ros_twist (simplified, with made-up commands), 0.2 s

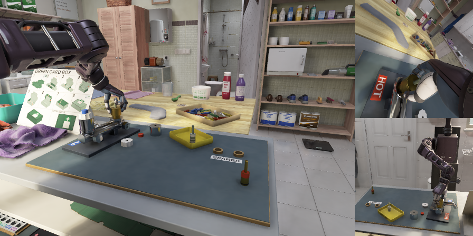R 651 -37 917, 0 0 -100, 83 -55 0, 34, tips 13 15 104, 20 61 105, 5 62 105, -8 34 53, -17 33 47. Base. Camera -88 -573 1155, 90 32 -30, 34 -94 -1

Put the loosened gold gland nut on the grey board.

twist: {linear: {x: 0.001, y: -0.005, z: -0.001}, angular: {x: 0.01, y: 0.01, z: 2.00}}
gripper: {position: 0.019}
thumb: {thumb_x: 0.000, thumb_y: 0.005, thumb_z: -0.001}
index: {index_x: 0.000, index_y: -0.006, index_z: -0.001}
middle: {middle_x: 0.000, middle_y: -0.006, middle_z: -0.003}
ring: {ring_x: 0.000, ring_y: 0.000, ring_z: -0.007}
little: {little_x: -0.001, little_y: 0.000, little_z: -0.006}
cmd_vel: {linear: {x: 0.000, y: 0.000}, angular: {z: 0.00}}
